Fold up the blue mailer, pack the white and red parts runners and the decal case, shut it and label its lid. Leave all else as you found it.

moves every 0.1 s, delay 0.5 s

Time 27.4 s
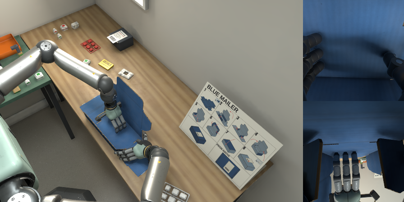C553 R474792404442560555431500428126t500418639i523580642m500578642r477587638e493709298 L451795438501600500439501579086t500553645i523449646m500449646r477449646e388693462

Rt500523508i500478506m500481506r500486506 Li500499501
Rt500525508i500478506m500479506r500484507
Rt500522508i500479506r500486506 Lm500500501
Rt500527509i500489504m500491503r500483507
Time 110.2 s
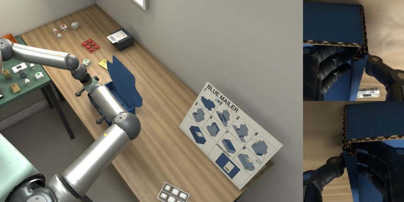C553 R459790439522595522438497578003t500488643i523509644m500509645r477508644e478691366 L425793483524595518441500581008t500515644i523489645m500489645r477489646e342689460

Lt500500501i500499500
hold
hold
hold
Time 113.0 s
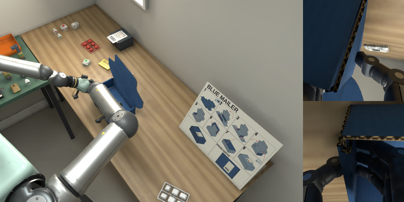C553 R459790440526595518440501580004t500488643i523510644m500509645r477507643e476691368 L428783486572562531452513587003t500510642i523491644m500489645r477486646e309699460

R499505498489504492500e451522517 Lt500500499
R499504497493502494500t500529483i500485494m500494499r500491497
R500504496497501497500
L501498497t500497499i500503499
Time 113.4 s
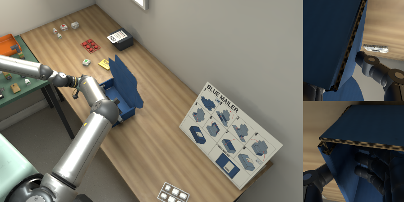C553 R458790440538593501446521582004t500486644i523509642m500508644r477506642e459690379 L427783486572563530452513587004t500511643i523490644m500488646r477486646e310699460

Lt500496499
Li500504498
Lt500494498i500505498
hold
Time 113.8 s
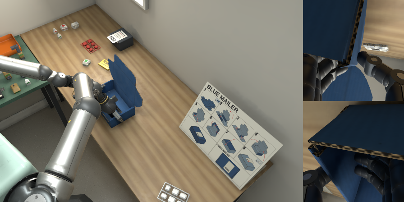C553 R458791441545589489452535581005t500486645i523509642m500508644r477507643e442695385 L427783487573561530453513587009t500514643i523487645m500487646r477485646e309699459

Rt500530482m500494498 Lt500493497i500506497
hold
Lt500493497i500507497
L500498499501501499500t500492497
L500497499502502497500r500499500
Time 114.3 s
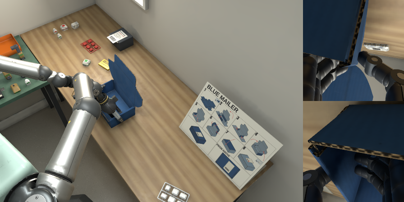C553 R458791441545589489452534581005t500486645i523509642m500508645r477507643e442695385 L427782487573561530453513587009t500514643i523487645m500487646r477485646e309700459

L500497499502503497500i500506497
L500498499502503498500t500493497i500506497
L500498500502503498500
L500498500502502498500
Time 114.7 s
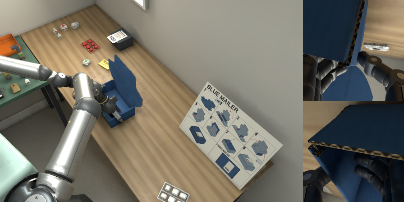C553 R458791441545589489452534581005t500486645i523509642m500508644r477507643e442695385 L427782487573561531453513587008t500513643i523488645m500487646r477485646e309700459

Lt500493497
hold
Lt500494497
Lt500494496i500506498
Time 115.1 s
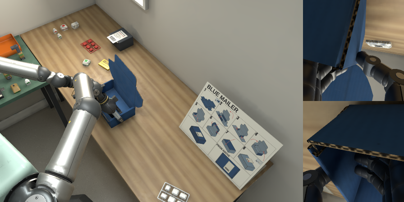C553 R458791441544589489452534581005t500485645i523509642m500508644r477507643e442695385 L427782487577557529457512589007t500512642i523489644m500487646r477485646e307701459

Lm500500499
hold
Rt500530481i500486495m500495499r500491497 Lt500496497i500505498m500499499r500499500
L500500499
Lt500498498i500504498m500498500r500498500
L500501499t500499498i500503498
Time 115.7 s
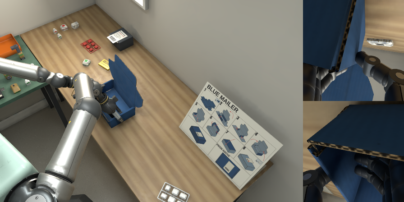C553 R458791441544589489452534581005t500485645i523509642m500508644r477507643e442695385 L427782487578555529458512590006t500511641i523489644m500487645r477485646e306701459

Lt500499499
Rt500531480 Lt500499499
L500499499i500503499
Lt500499500i500503499
Lt500499500
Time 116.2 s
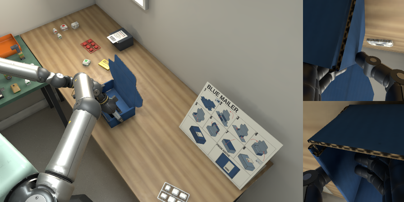C553 R458791441544589489452534581005t500486645i523509642m500508644r477507643e442695385 L427782487578555529458512590008t500511641i523488644m500485645r477483646e306702459

Lt500499500i500503499
Lt500499500
Lt500499500
Li500503498
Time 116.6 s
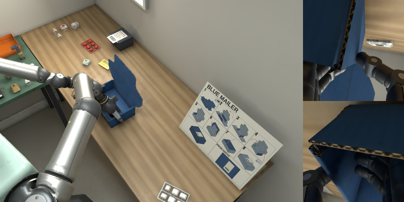C553 R458791441545589489452534581005t500486645i523509642m500508645r477507643e442695385 L427783487578555529458512590009t500512641i523488644m500485645r477483646e307702459

hold
hold
hold
hold
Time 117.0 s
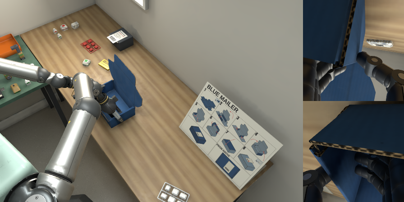C553 R458791441545589489452534581005t500486645i523509642m500508645r477507643e441695385 L427783487578555529458512590010t500513641i523487644m500485645r477483646e307702459

Lt500505503i500497502m500498502
Lt500506503i500496502m500501502r500504500
Li500496502
Lm500504500r500504500
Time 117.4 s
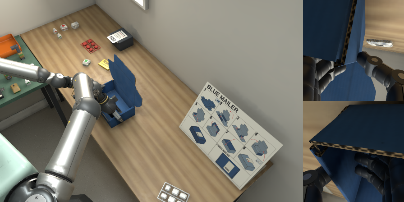C553 R458791441545589489452534581005t500486645i523509642m500508645r477507644e441695385 L427783487578555529458512590011t500513642i523486644m500485645r477483646e307702459

Lt500502501m500505500r500504500
Lm500505500r500504500
Lm500505500r500504500
Lm500506500r500505500
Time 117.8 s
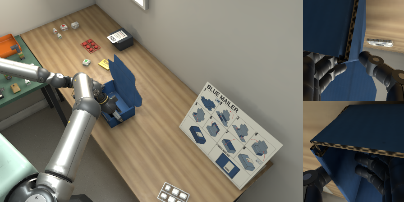C553 R458791441545589489452534581005t500486644i523509642m500508645r477507644e441695385 L427782487578555529458512590016t500517644i523482646m500484647r477484646e307702459

Lm500500499r500505500
Lm500500499r500505500
Rt500531479i500487495m500496500r500491497 Lt500495498i500503499m500504498r500501499
Lt500483493i500510497m500512496r500507497
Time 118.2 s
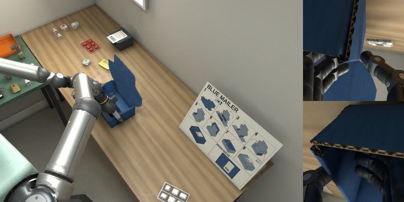C553 R458791441545589489452534581005t500486644i523509642m500508645r477507644e441695385 L427782487578555529458512590013t500520645i523480647m500488647r477489646e307702459

Lt500472485i500516494m500518492r500512493
Lt500470483i500518493m500520491r500514493
Lt500476486i500512495r500509495
Rt500531480m500494499 L500500498t500483492i500505499r500502500
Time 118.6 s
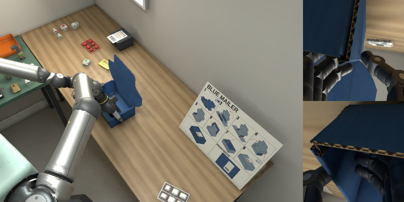C553 R458791441545589489452534581005t500486644i523509642m500508645r477507644e441695385 L427782487578555529458512590013t500520645i523480647m500488647r477494647e307702459

L500503499t500481490i500506498m500522490r500500501
L500506499t500478488i500508497m500524489r500501500
L500509499t500477486i500509496m500525488r500503498
L500511498i500510497m500526488
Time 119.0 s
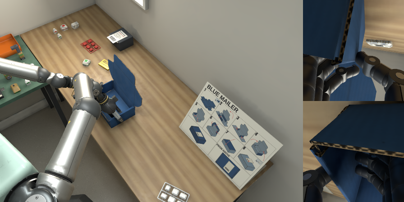C553 R458791441545589489452535581005t500486644i523509642m500509645r477507644e441695385 L427783488578555529458512590002t500510642i523489644m500490647r477505640e307702459

L500514498t500477487
Lt500476486i500512496m500522491
hold
hold
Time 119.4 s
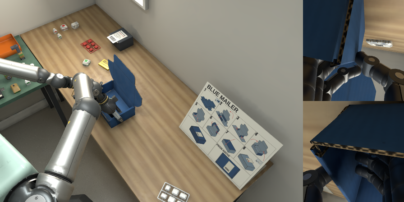C553 R458791441545589489452534581005t500486644i523509643m500509646r477508644e441695385 L427783488579554529458512590002t500510642i523489644m500490647r477507640e307702459

hold
L500514497501501503500
L500515497503501504500
L500516496503500505500
L500517496503500505500
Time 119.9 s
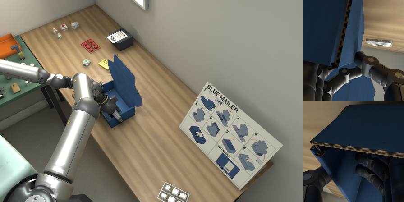C553 R458791441545589489452534581005t500486644i523509643m500509646r477508644e441695385 L427783488579554529458512590001t500508641i523488645m500489648r477509639e307703459

Rt500531479i500488496m500494498 L500518496503501505500
L500518496503501505500
L500519496503501506500e506510501
L500520496503500506500e506511501
Le506509501
